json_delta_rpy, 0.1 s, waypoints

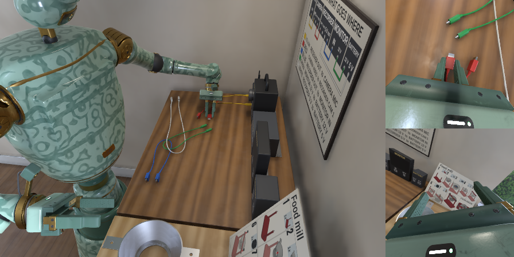R 417 -272 1167, 87 49 -9, 44 -65 62, 110. L 298 529 856, 16 -52 -84, -96 -30 0, 20. Base. Camera 744 -469 1632, -38 69 -62, 89 46 -3

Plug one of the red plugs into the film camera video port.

{"right": {"position": {"x": 0.5, "y": 0.2, "z": -0.2}, "rotation": {"roll": 0.2, "pitch": 0.4, "yaw": 0.0}}, "left": {"position": {"x": 0.0, "y": 0.0, "z": 20.0}, "rotation": {"roll": -0.2, "pitch": -0.4, "yaw": 0.0}, "grip": 0.00}}
